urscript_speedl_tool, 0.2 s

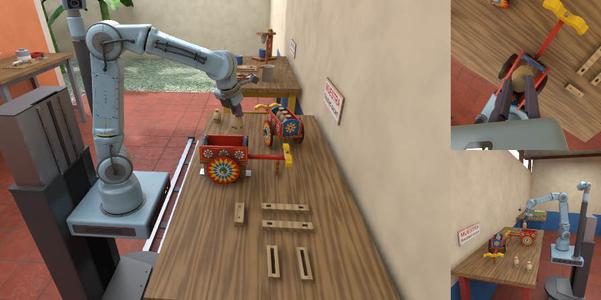R 44 382 925, 31 91 27, 65 0 -76, 21. Base. Camera 637, -1 50 87, 100 1 0

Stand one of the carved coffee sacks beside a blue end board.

speedl(in_tool([-0.038, 0.027, 0.032, 0.00, 0.00, 0.01]), a=5)
rq_move(250)
set_base([0.000, 0.000, 0.00])
